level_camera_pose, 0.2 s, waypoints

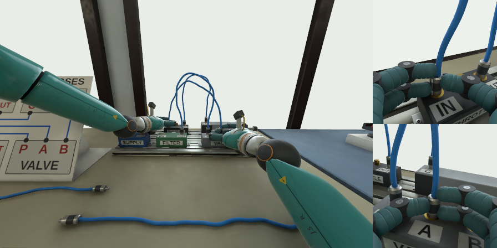R 127 155 451, -22 9 97, 96 -15 23, 6, tips 0 -14 129, 12 9 131, -12 9 131. L -81 157 577, 46 16 87, 88 0 -47, 5, tips 0 14 128, 12 -6 131, -12 -11 130. Base. Camera 234, 0 28 96, 100 0 0
R532539363478509597596485523006t500500500i500500500m500500500 L480539394546516587588500453005t500500500i500500500m500500500 B500500500

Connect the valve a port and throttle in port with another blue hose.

R532540363478511597596485524000t500511493i500490494m500489495 L480541394546518587588500453000t500490494i500509494m500508496
